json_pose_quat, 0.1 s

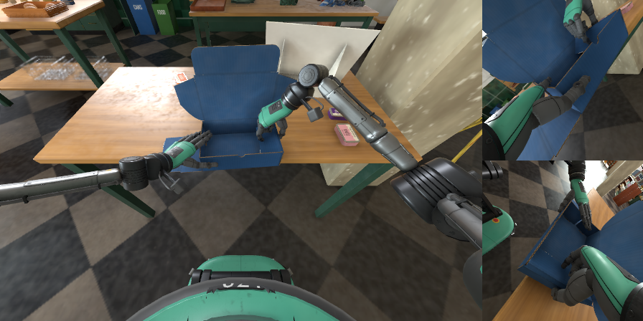R 530 -103 858, 9 -15 -98, -4 99 -16, 28, tips 15 17 125, 15 77 126, 6 43 74, -10 40 66, -22 39 59. L 467 153 799, 29 -15 -95, -83 45 -32, 77, tips 98 -61 76, 22 -149 90, 5 -158 97, -23 -143 98, -40 -121 88. Base. Head 0 46. Camera 141 0 1263, 58 0 -81, 0 -100 0
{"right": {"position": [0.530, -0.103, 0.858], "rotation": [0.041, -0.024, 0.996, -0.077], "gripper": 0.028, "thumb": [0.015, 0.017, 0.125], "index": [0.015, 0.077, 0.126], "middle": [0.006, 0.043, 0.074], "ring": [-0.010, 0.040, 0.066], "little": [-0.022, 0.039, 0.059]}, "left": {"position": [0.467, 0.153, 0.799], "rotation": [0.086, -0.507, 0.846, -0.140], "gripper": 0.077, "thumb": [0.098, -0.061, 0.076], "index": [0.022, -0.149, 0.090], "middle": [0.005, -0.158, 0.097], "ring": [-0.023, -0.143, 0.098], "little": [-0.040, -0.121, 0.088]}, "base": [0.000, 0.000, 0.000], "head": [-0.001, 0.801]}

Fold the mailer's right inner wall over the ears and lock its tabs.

{"right": {"position": [0.531, -0.104, 0.854], "rotation": [0.041, -0.021, 0.994, -0.103], "index": [0.015, 0.076, 0.126], "ring": [-0.010, 0.040, 0.065], "little": [-0.021, 0.039, 0.059]}, "left": {"position": [0.467, 0.155, 0.788], "rotation": [0.078, -0.510, 0.847, -0.129], "gripper": 0.061, "thumb": [0.089, -0.075, 0.075], "index": [0.024, -0.147, 0.092], "middle": [0.003, -0.157, 0.098], "ring": [-0.017, -0.144, 0.099]}}
